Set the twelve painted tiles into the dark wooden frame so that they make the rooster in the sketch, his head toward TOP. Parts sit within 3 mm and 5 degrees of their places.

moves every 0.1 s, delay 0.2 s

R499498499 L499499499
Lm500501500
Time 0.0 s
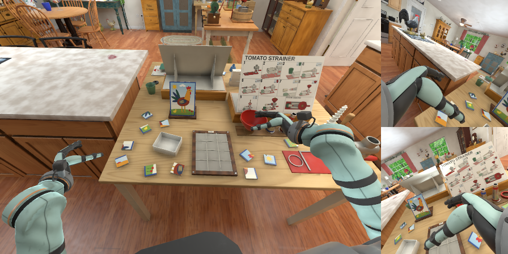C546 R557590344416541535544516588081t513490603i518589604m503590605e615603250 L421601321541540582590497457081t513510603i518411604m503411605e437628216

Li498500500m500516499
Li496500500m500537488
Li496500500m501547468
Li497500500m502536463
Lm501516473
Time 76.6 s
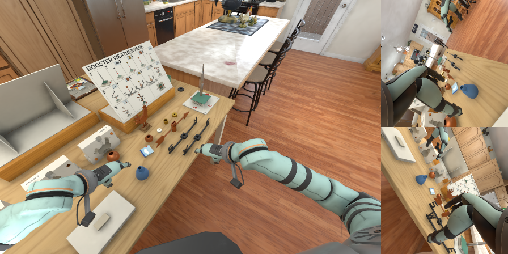C546 R516621327492594533411478541046t512499605i513579605m505537562e607602277 L443621309492594533440522423047t513501605i513420606m505464562e379593227

L501499513498491496500
L502498524497483494500
L504498533495475492500
L505498541494469490500
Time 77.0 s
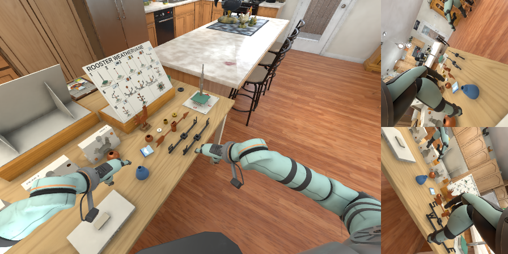C546 R516621327492594533411478541046t512499605i513579605m505537562e606602278 L443621312493595531445523419047t513501605i513420606m505464562e381595230

L505498547493464490500
L506500549493463491500
L506504547493464493500
L505515542493467495500
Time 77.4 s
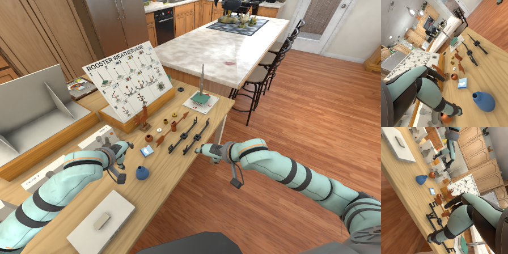C546 R516621327492594533411479541046t512499605i513579605m505537562e606602278 L444621329496598519489519402047t513501605i513420606m505464562e396606246

L504527537494471496500
L503539530496475498500
L502547524496479499500e528494519
L502544519497484499500e521492517
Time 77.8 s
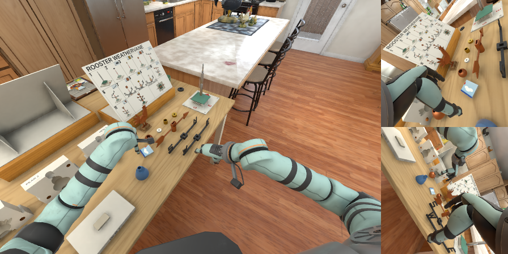C546 R516621327492594533411478541046t512499605i513579605m505537562e606602277 L446629348499600506539506408047t513501605i513420606m505464562e418609263

L501536514499489500500e517492514
L500524508500494500500
L499513503500497500500
L499505500
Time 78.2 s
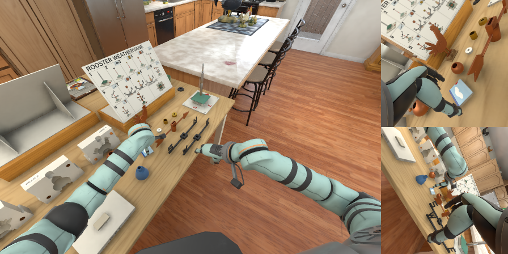C546 R516621327492594533411478541046t512499605i513579605m505537562e606602277 L448648357500600500561500420047t513501605i513420606m505464562e428606270

hold
hold
hold
L499500499
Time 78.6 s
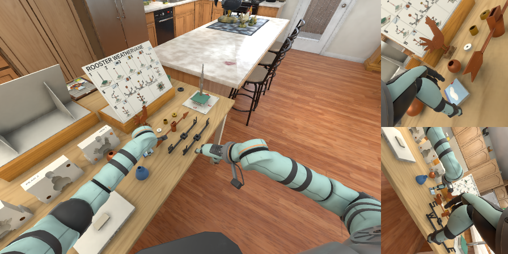C546 R516621327492594533411478541046t512499605i513579605m505537562e606602277 L448652358500600500563500422047t513501605i513420606m505464562e430605272

L499502499
L499505499
L499508499501499500500t500498500i500501500
L499509499t500492500i500507500
